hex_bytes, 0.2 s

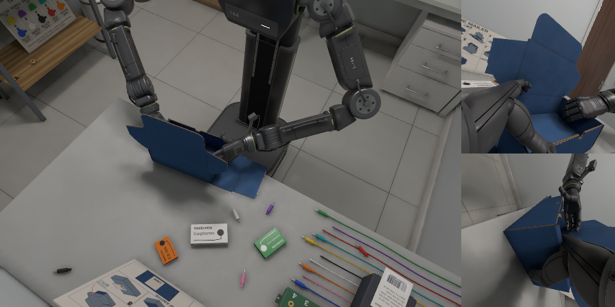R -215 915 563, -22 83 -51, 91 -1 -42, 8, tips 13 29 104, 16 50 104, 4 50 104, -11 50 102, -23 51 91. L -43 859 525, -85 39 35, 45 23 86, 81, tips 14 31 88, 18 -110 90, 4 -111 91, -11 -111 88, -24 -103 73. Base. Camera 1740, 3 86 50, 100 -3 0

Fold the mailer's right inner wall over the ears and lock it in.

7C47FF7C4800800800FFF7FC8787D87FE7B67E080B7DA7EB7FF8137F68008008007FC7FB80580080080000080080080080080080080080080080080080080E8057FF800800800
